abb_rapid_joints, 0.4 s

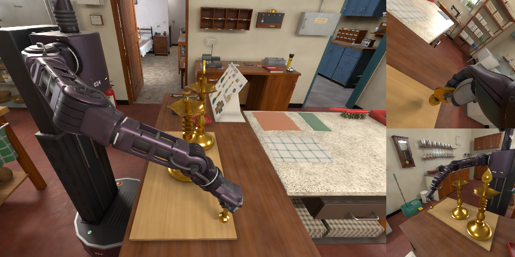R joints 85 43 -116 53 95 -26 14, 658 -337 932, 3 0 -100, 100 1 3, 3, tips 13 30 104, 19 47 105, 5 46 105, -8 34 48, -18 34 44. Torso joints 735. Base. Camera 591 -657 1395, -10 83 -55, 99 15 3
MoveAbsJ [85.0,42.7,-115.8,53.0,95.2,-26.2,14.4], vmax, fine, tool0;
g_MoveTo 3.3;
Set_thumb [13.1,30.3,104.2];
Set_index [19.0,46.8,105.3];
Set_middle [4.7,45.6,105.0];
Set_ring [-8.0,34.1,48.4];
Set_little [-17.9,33.8,43.5];
Set_torso [734.8];
Set_base [0.0,0.0,0.0];

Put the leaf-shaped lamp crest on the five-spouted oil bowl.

MoveAbsJ [85.8,43.1,-115.9,53.8,94.8,-26.8,14.9], vmax, fine, tool0;
g_MoveTo 0.0;
Set_thumb [14.5,44.8,98.8];
Set_index [17.9,40.5,102.1];
Set_middle [4.3,38.7,102.0];
Set_ring [-9.0,35.1,47.4];
Set_little [-17.9,34.8,42.5];
Set_base [0.1,0.0,0.0];
